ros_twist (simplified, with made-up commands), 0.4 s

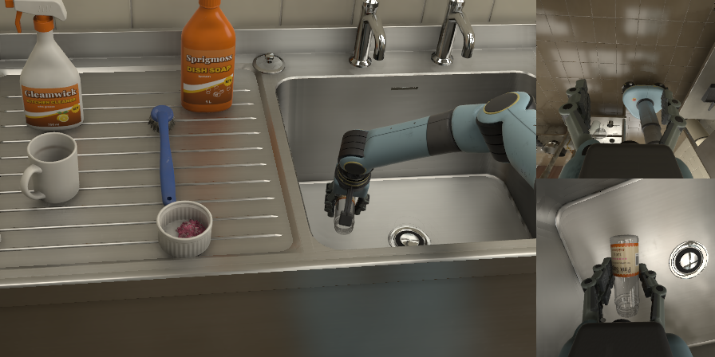R 166 -812 690, -8 -33 -94, -97 26 -1, 40. L 613 241 884, -3 0 -100, 0 -100 0, 104. Camera 603 470 1959, -15 -73 -67, -99 14 7

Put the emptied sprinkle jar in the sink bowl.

right_twist: {linear: {x: -0.034, y: 0.030, z: -0.096}, angular: {x: 0.00, y: 0.00, z: 0.00}}
right_gripper: {position: 0.034}
left_twist: {linear: {x: 0.000, y: 0.000, z: 0.000}, angular: {x: 0.00, y: 0.00, z: 0.00}}
left_gripper: {position: 0.104}
